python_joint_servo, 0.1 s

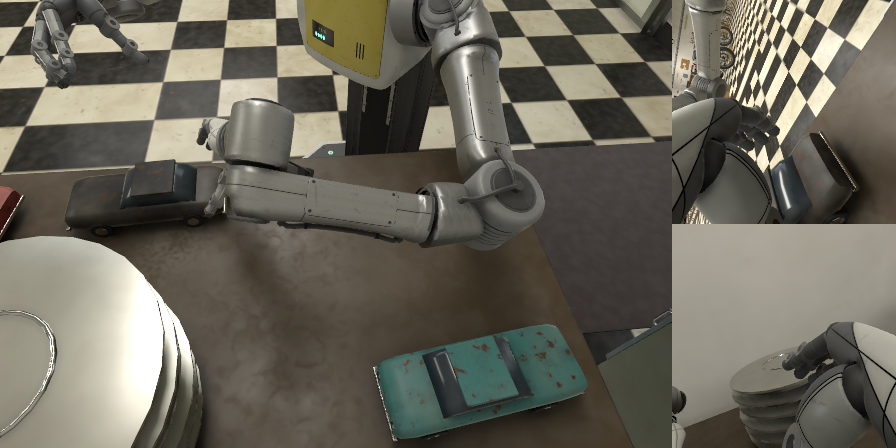R joints 51 55 -18 111 -99 47 -123, 592 -66 293, 6 87 -49, 93 13 33, 104, tips 9 -10 133, 25 112 135, 7 113 135, -11 113 131. L joints 62 55 -46 97 -65 71 86, 566 85 124, 39 -35 -85, 66 75 0, 104, tips 7 22 127, 25 -124 128, 7 -125 128, -11 -125 124. Torso joints 500. Camera 806 535 655, -46 -36 -81, -64 77 2
right.servo_j([0.888, 0.953, -0.320, 1.930, -1.732, 0.817, -2.152])
right.gripper.move(0.104)
right.move_thumb(0.009, -0.010, 0.133)
right.move_index(0.025, 0.112, 0.135)
right.move_middle(0.007, 0.113, 0.135)
right.move_ring(-0.011, 0.113, 0.131)
left.servo_j([1.076, 0.959, -0.798, 1.693, -1.126, 1.240, 1.500])
left.gripper.move(0.104)
left.move_thumb(0.007, 0.022, 0.127)
left.move_index(0.025, -0.124, 0.128)
left.move_middle(0.007, -0.125, 0.128)
left.move_ring(-0.011, -0.125, 0.124)
torso.move(0.500)

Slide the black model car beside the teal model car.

left.servo_j([1.131, 0.848, -0.855, 1.653, -1.188, 1.187, 1.554])
left.move_ring(-0.012, -0.126, 0.124)
